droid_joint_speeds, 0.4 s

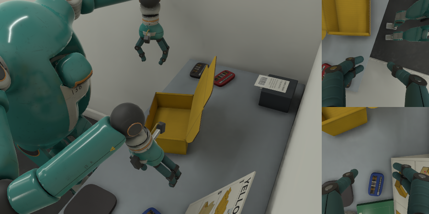R joints 48 61 -23 108 74 -98 63, 472 -282 132, 15 15 -98, 93 -35 9, 79, tips 0 -49 146, 12 48 147, -12 47 147. L joints 71 66 -46 126 95 -100 73, 355 191 181, -5 -4 -100, -100 3 5, 53, tips 0 35 145, 12 -34 147, -12 -34 147. Torso joints 474. Base. Camera 618 -698 759, -20 72 -67, 98 20 -8

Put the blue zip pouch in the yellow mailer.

[-0.19, 0.17, -0.06, -0.25, -0.06, -0.10, 0.04, 0.22, 0.000, -0.019, 0.000, 0.000, 0.019, 0.000, 0.000, 0.019, 0.000, 0.03, 0.08, -0.04, 0.08, 0.04, -0.03, 0.03, 0.57, 0.000, 0.000, 0.000, 0.000, 0.000, 0.000, 0.000, 0.000, 0.000, 0.000, 0.000, 0.000, 0.000]
